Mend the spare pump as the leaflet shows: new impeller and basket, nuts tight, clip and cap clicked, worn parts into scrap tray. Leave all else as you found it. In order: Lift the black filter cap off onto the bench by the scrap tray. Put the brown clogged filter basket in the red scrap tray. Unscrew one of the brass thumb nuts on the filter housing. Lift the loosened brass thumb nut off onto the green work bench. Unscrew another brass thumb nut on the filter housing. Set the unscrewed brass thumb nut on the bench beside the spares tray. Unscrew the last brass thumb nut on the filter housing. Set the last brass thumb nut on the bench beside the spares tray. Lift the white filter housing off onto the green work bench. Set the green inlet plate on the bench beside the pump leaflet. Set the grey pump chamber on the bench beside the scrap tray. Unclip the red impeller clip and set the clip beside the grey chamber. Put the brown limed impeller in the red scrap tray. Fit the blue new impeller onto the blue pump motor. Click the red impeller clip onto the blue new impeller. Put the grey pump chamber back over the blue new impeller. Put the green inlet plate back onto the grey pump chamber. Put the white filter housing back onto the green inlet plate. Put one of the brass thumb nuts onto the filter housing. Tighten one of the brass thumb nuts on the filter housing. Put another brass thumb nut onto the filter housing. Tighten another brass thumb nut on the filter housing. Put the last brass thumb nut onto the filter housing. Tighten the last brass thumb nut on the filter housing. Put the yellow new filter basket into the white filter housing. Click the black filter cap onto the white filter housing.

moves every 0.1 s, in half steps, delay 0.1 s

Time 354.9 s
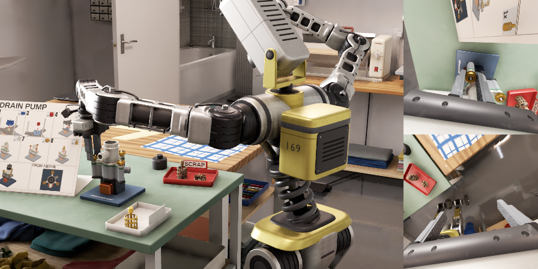C516 R564587762500600500574500567110e626565742 L416644692504600499563499577023e441587626

L500500500508614497500
L500500500508612497500
L500500500506612496500
L500500500506614496500
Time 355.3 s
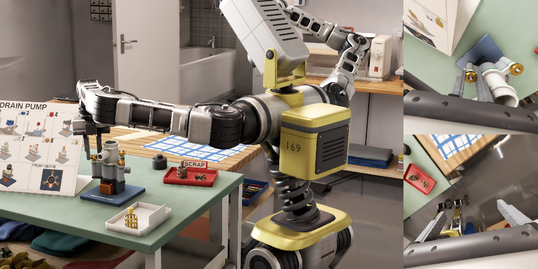C516 R564587762500600500574500567110e626565742 L417644692503600499600497502023e441588625

L500500500506614496500
L498500499506614496500
L498500499504606497500
L498500499503566499500
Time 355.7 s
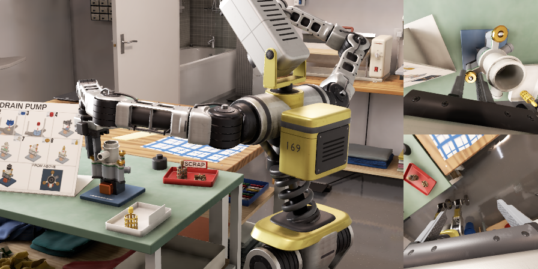C516 R564587762500600500574500567110e626565743 L417644692504600500567497426023e441589625

L498500499501524498510
L498500499500504500508
hold
hold
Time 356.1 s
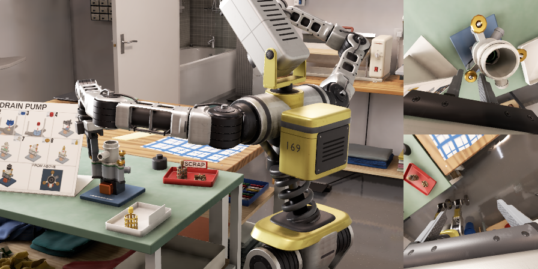C516 R564587762500600500574500567110e626565743 L416644692505600500542498409031e441589625

L502498501500492500500
L500484500498456499500
L500470500496418500500
L499478502496400500500e503480504
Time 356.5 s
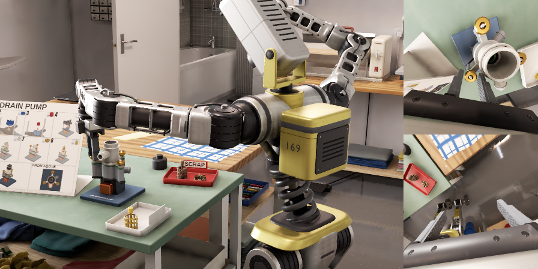C516 R564587762500600500574500567110e626565743 L416642692505600500554497416031e441589625

L497492501496396500500
L497500501496396500500
L498500499495396502500
L500500500495396502500
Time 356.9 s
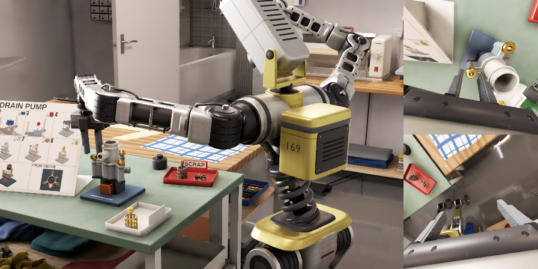C516 R564587762500600500574500567110e626565743 L416639692505600500595495468031e441586626

L500500500496396500500
L502500501496398500500
L503502499494398499500
L503516499494396499500
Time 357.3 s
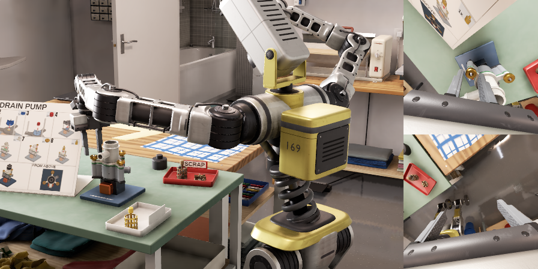C516 R564587762500600500574500567110e626565742 L416639692505600500585496553031e441586625

L502530501495396502500
L500524500495396502500e500498500
L500508500496396500500
L500498500496396500500
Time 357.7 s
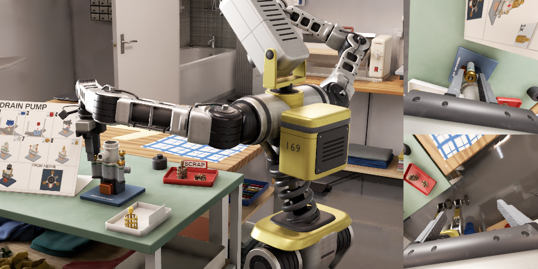C516 R564587762500600500574500567110e626565742 L416644692505600499522500598031e441586625

L500500500496404500500
L500500500497440501500
hold
hold
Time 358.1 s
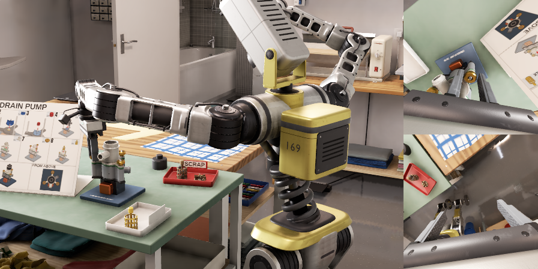C516 R564587762500600500574500567110e626565742 L416644692505600500461502592031e441585625

hold
L500500500500500500469
hold
hold
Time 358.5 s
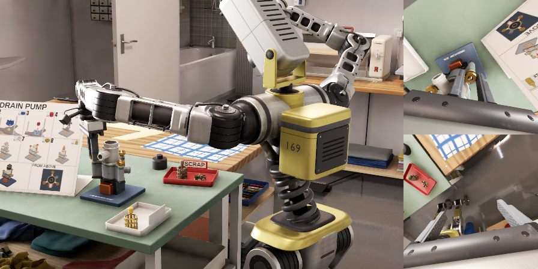C516 R564587762500600500574500567110e626565742 L417644692505600500458502591023e441585625

hold
L500500500500524500500
L500500500503566499500
L499500502504596500500
